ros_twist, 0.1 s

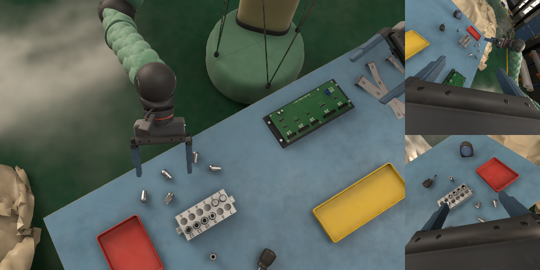R 909 -153 159, 74 26 -62, 32 -95 0, 109. L 621 245 285, 69 -60 -40, -43 -79 43, 110. Camera 1055 -26 949, -30 -7 -95, -26 97 1

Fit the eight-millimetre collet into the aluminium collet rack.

right_twist: {linear: {x: 0.137, y: 0.183, z: -0.067}, angular: {x: -0.02, y: 0.13, z: -0.15}}
right_gripper: {position: 0.075}
left_twist: {linear: {x: 0.000, y: -0.001, z: 0.000}, angular: {x: 0.00, y: 0.00, z: 0.00}}
left_gripper: {position: 0.110}
